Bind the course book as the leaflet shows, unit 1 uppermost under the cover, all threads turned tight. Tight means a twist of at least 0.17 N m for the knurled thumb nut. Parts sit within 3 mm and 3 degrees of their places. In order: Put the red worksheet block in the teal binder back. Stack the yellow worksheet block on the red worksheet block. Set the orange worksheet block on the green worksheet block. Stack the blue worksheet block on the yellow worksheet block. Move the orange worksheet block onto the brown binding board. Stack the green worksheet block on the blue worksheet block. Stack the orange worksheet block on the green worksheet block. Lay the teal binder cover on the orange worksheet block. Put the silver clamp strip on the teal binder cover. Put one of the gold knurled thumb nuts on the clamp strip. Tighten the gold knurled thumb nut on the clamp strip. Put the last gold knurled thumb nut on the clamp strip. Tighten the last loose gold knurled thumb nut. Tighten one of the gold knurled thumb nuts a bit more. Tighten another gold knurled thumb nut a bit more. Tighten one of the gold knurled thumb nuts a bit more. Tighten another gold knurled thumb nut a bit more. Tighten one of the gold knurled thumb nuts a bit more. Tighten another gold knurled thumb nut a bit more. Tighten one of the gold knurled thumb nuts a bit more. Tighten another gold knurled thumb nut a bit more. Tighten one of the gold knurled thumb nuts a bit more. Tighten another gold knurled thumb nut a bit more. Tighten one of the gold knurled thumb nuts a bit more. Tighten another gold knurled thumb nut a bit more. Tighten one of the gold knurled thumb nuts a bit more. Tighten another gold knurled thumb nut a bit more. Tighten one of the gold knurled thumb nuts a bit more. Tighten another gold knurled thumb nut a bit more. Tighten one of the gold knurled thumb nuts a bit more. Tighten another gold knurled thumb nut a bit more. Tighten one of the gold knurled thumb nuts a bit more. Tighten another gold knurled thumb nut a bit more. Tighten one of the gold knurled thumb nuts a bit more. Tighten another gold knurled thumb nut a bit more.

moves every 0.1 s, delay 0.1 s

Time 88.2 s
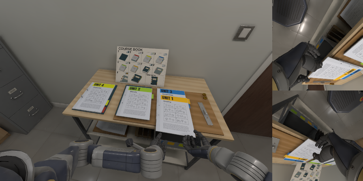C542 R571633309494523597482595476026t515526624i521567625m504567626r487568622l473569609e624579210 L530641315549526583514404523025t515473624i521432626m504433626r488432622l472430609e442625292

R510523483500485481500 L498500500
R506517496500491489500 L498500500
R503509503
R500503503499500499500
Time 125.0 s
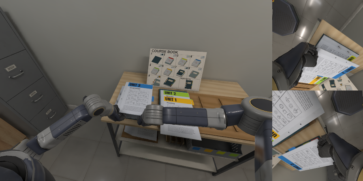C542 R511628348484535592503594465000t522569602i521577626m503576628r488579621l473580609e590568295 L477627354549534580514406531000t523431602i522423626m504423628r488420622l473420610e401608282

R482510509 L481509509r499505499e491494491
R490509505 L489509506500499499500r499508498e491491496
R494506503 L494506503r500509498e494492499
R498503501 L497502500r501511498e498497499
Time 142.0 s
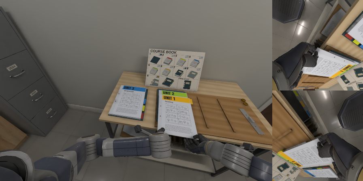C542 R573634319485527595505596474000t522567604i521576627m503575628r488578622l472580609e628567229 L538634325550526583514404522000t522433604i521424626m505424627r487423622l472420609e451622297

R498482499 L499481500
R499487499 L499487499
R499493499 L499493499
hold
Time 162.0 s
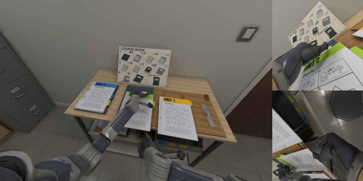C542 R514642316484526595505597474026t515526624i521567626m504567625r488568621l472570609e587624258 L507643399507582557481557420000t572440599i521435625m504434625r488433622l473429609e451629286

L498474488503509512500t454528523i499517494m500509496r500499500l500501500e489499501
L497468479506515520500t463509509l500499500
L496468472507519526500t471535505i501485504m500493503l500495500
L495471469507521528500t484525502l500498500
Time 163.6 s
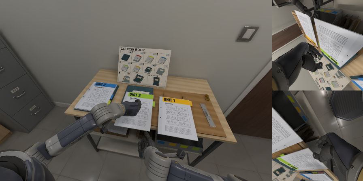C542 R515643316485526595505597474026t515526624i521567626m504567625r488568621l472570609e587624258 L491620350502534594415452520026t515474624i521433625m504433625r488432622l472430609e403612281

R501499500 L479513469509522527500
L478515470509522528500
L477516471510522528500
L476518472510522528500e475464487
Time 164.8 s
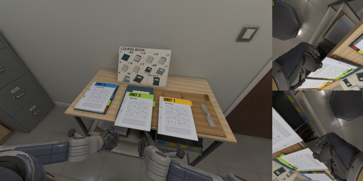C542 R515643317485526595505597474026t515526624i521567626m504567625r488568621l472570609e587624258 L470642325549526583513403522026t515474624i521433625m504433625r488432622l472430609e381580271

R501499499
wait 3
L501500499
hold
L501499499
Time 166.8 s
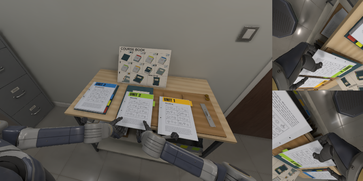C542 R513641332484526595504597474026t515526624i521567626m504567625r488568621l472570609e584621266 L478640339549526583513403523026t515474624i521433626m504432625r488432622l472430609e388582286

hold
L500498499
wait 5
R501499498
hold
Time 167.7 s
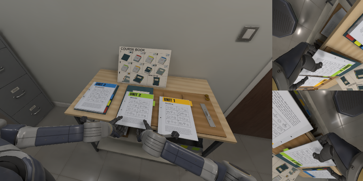C542 R513639332484526595504597474026t515526624i521567626m504567625r488568621l472570609e584621267 L478639339549526583513403522026t515474624i521432626m504432625r488432622l472430609e388580286

hold
R501500499 Li500501499
hold
Lt501485500i500499500r500490500l500490500
Lt504474493
Lt506467485
Lt507468481i500501500m500501500
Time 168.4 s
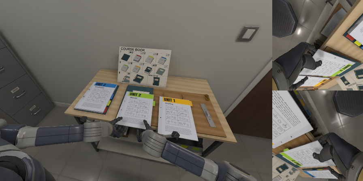C542 R513639332484526595504597474026t515526624i521568626m504567625r488568621l472570609e584621267 L478639339549526583513403522008t517455621i521431625m504432625r487423622l472421609e388580286

Lt506473477m501502500
Lt506476475i500504500m501505499
Lt505477473i499510498m501510497
Rr500499500 Lt504479472i499514497m500514495
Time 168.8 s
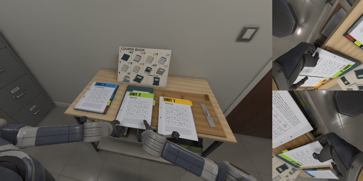C542 R513639332484526595504597474026t515526624i521568626m504568625r488569622l472570609e584621267 L478639339550526583513403522000t522435608i521425626m505427627r487422622l472420609e388580286

Lt504480472
Lt504481474m500515495
Rr500498500
hold
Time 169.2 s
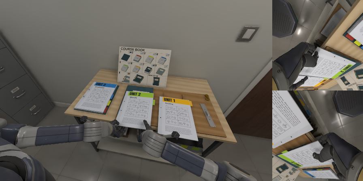C542 R513639332484526595504597474026t515527624i521568626m504568625r488569622l472570609e584621267 L478639339549526583514404522000t522433605i521424626m504426627r487422622l472420609e388580287

hold
Rt502516499r500510500l500511500
Rt504528492r501509500
Rt506533484r501510499
Rt506531481m500499500r500505500
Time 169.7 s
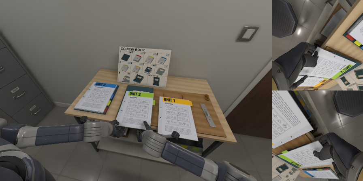C542 R513639332484526595504597474012t517540623i521568626m504568625r488575622l472578610e584621267 L478639339549526583514404523000t522433605i521425626m504426627r487422622l472420609e388580287

Rt506527476r499501500
Rt506524474i501496499m500495499
Rt505522473i501490498m500489498r500498500
Rt505521472i500486497m500486497
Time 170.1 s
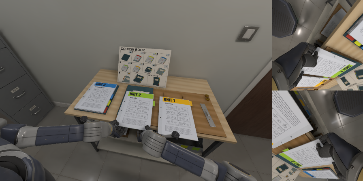C542 R513639332484526595504597474000t522565607i521575626m504574627r487579622l472580609e584621267 L478639339549527583514404523000t522432604i521424626m504424627r487421622l472420609e388580287

hold
Rt504519475r500498500
Rt504518476
hold
R501498499 L500498499
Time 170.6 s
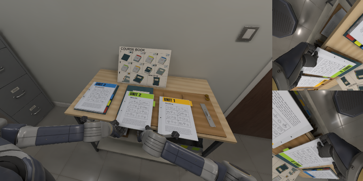C542 R513639332484526595504596474000t522567605i521576626m503575627r487578622l472580609e584621267 L478639339549527583514404523000t522432604i521424626m504424627r487421622l472420609e388580287

R501494499 L500494499
R500489499 L500489499
R500482498500501500500 L500482500
R501477498e495496510 L501476500
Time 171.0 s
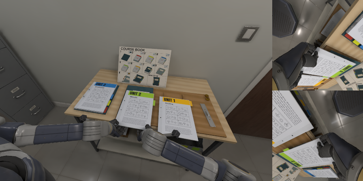C542 R513636332484527595505596474000t522567605i521576626m503575628r487578622l472580609e584620268 L478636339549527583514404523000t522432604i521424626m504424627r487421622l472420609e388578287

R501480499 L501479499
R501486499 L501486499500501499500
R500492498 L501492499
hold
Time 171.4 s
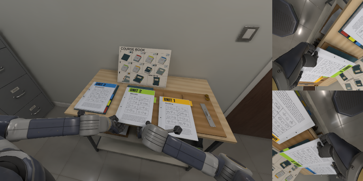C542 R513628332485527595505596473000t522567605i521576626m503575628r487578622l472580609e582618273 L478628339550527582514404523000t522432604i521424626m504424627r487421622l472420609e387570289

hold
hold
B500503500
R501499499 B500511500
B500522500
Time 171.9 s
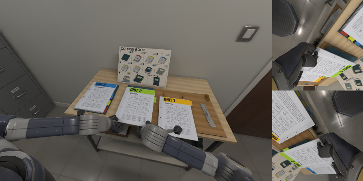C542 R513628332485527595504596474000t522567604i521576626m503575628r487578622l472580609e580618273 L478628339550527582514404523000t522432604i521424626m504424627r487421622l472420609e385571289

B500534500
B500544500
B500552500
L498499500501500499500 B500557500
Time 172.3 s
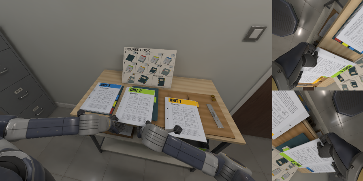C542 R513628332485527595505596474000t522567604i521576626m503575628r487578622l472580609e578618273 L478628339550527582514404523000t522432604i521424626m504424627r487421622l472420609e383571289

L500499499 B500560500
B501561500
B501559500
B500555500
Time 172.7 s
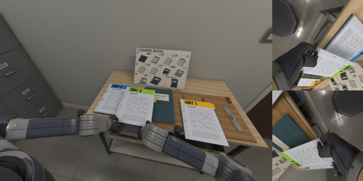C542 R513628332485527595505596474000t522567604i521576626m503575628r487578622l472580609e579618273 L478628339550527582514404523000t522432604i521424626m504424627r487421622l472420609e384571289

B500549500
B500540500
B500530500
B500519500
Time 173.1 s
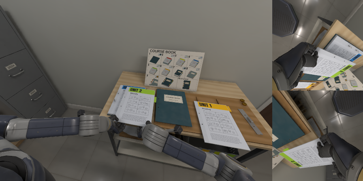C542 R514628332485527595505596474000t522567604i521576626m503575628r487578622l472580609e584618272 L479628339550527582514404523000t522432604i521424626m504424627r487421622l472420609e389571288

B500508500
R502500499501500501500 L502499499501499499500
hold
hold
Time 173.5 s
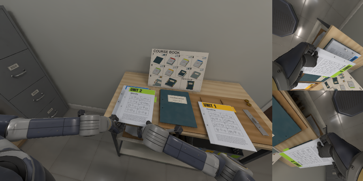C542 R513628332485526595504596474000t522567604i521576626m503575628r487578622l472580609e583618272 L479628339550526583514404523000t522432604i521424626m504424627r487421622l472420609e387572288

R498499499
hold
hold
hold
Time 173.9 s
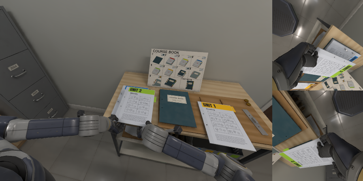C542 R513628332485526595505596474000t522567604i521576626m503575628r487578622l472580609e582618272 L478628339550526583513403523000t522432604i521424626m504424627r487421622l472420609e387571288

hold
R499499510500500501500 L499499509500499499500
R497500523499499501500 L497500521499499500500
R494500535497499501500 L494501534497499500500
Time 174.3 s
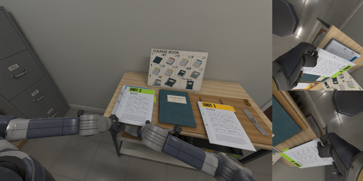C542 R513628334485527595504596474000t522567604i521576626m503575628r487578622l472580609e582618274 L478628341550526583513404523000t522432604i521424626m504424627r487421622l472420609e387571289

R493501542497499501500 L493501541497499500500
R490503536498499501500 L490503535498499499500
R488506523499499501500 L488505522499499499500
R489505511 L489505511
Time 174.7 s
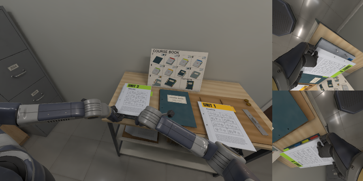C542 R509630350483531594504595469000t522567604i522576626m503575628r487578622l472580609e578612281 L474630356548531582514405527000t522432604i521424626m504424627r487421622l472420609e390563293

R492504504 L492503505
R496502501 L496501501
L500500500
hold
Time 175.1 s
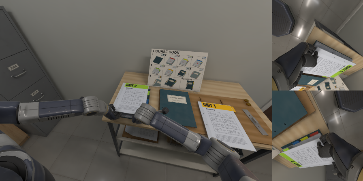C542 R505632354483531593504595469000t522567604i522576626m503575628r487578622l472580609e575611284 L471632360548531582514405528000t522432604i521424626m504424627r487421622l472420609e390563292

hold
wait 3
L501498498
hold
hold
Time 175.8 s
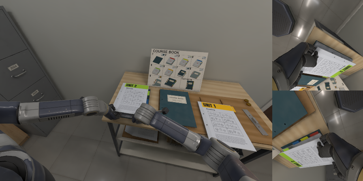C542 R506632354483531593504595469000t522567604i522576626m503575628r487578622l472580609e575611284 L471632360548531582514405528000t522432604i521424626m504424627r487421622l472420609e389562292

hold
L501500499
R500500499
R500501499499500501500 L501501500499500500500e501503502
R500502500498500501500 L501502500498500500500
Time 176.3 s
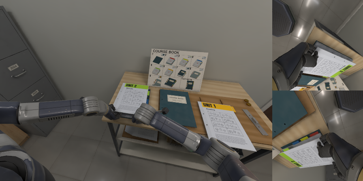C542 R505632354483531593504595469000t522567604i522576626m503575628r487578622l472580609e575611284 L471632360548531582514405528000t522432604i521424626m504424627r487421622l472420609e389563292

R501502500497500501500 L501502500498499499500
R500501500497500501500 L501501500497499499500
R501501500497500501500 L502501500497500500500
R501502500497500502500 L502501500497500500500
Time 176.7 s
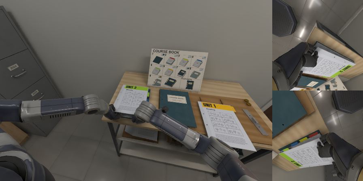C542 R505633354482536592504593464000t522567604i522576626m503575628r487578622l472580609e575610284 L471633360547536581514407533000t522432604i521424626m504424627r487421622l472420609e390562294

R501502499497500502500 L501501499497500500500
R500501499498501501500 L501500499498500500500
hold
hold
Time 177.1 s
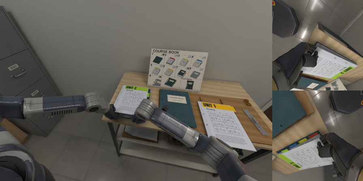C542 R505634354483539590502592460000t522567604i522576626m503575628r487578622l472580609e574610285 L471634360547539579515408536000t522432603i521424626m504424627r487421622l472420609e392560295

R501499499500500500500t503514483i500489498m500489497r500499500 L501499499500500500500t503486483i499512498m500512497
Rt501505495i500496500m500496500r500499500 Lt501495495i500504500m500504499r500501500
Rt500499500i500501500m500501500r500501500l500501500 Lt500501500i500499500m500499500r500499500l500499500
Rt500498501i500502500m500502500r500502500l500503500 Lt500502501i500498500m500498500r500497500l500497500
